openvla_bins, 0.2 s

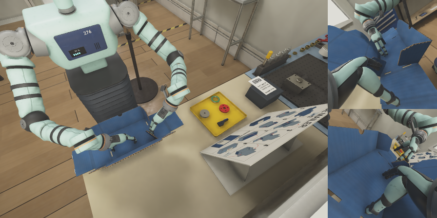R -181 164 716, 6 58 82, 89 -40 21, 81, tips 13 -10 103, 18 89 104, 3 89 105. L -26 71 735, -7 51 86, 65 -63 43, 81, tips 13 11 103, 18 -89 104, 3 -88 106. Base. Camera 1463, -4 -58 -81

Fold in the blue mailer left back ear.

128 128 128 128 128 128 226 128 128 128 128 128 128 128 129 128 119 139 125 128 128 127 255 128 128 128 128 128 128 128 128 128 128 128 128
